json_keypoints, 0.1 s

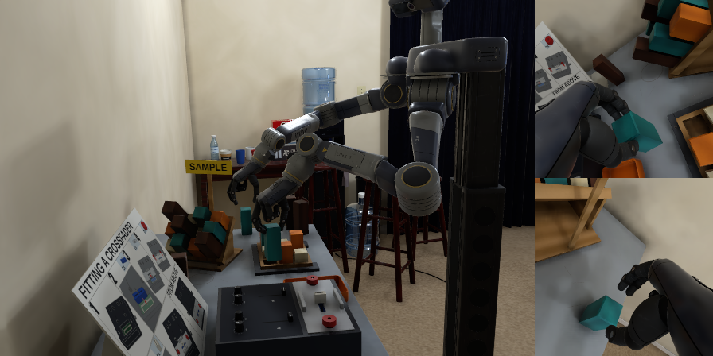R 626 -118 966, 0 0 -100, 98 22 0, 52, tips 15 13 124, 24 80 125, 7 80 125, -10 40 66, -22 39 59. L 503 266 993, 0 0 -100, -95 -30 0, 32, tips 15 -23 124, 23 -70 125, 6 -70 125, -9 -40 58, -21 -40 53. Base. Camera 405 1406 1378, 9 -97 -21, -100 -8 -4
{"right": {"points": [626.4, -118.5, 1085.8, 590.8, -126.2, 965.9, 661.2, -110.4, 965.7], "thumb": [15.1, 12.8, 124.4], "index": [24.1, 79.8, 125.3], "middle": [6.6, 80.2, 125.5], "ring": [-9.8, 40.2, 66.0], "little": [-21.7, 39.4, 59.2]}, "left": {"points": [502.1, 265.5, 1112.6, 477.9, 257.6, 992.5, 527.3, 273.4, 992.7], "thumb": [14.9, -23.3, 124.2], "index": [23.5, -70.1, 125.2], "middle": [5.8, -70.1, 124.8], "ring": [-9.4, -40.0, 58.3], "little": [-21.1, -39.8, 52.8]}, "base": [0.0, 0.0, 0.000]}

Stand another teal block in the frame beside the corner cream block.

{"right": {"points": [626.5, -118.5, 1085.9, 590.9, -126.2, 966.0, 661.5, -110.3, 965.9], "thumb": [15.3, 12.8, 124.4], "index": [24.1, 80.0, 125.4], "middle": [6.5, 80.2, 125.5], "ring": [-9.8, 39.8, 65.8], "little": [-21.2, 38.9, 59.1]}, "left": {"points": [482.7, 223.0, 1139.9, 464.6, 218.3, 1019.9, 500.4, 228.0, 1019.9], "thumb": [17.9, -52.8, 114.3], "index": [21.6, -54.0, 121.2], "middle": [5.5, -54.6, 119.3], "ring": [-9.5, -41.0, 57.3], "little": [-20.9, -40.2, 52.1]}, "base": [-0.1, 0.0, 0.000]}
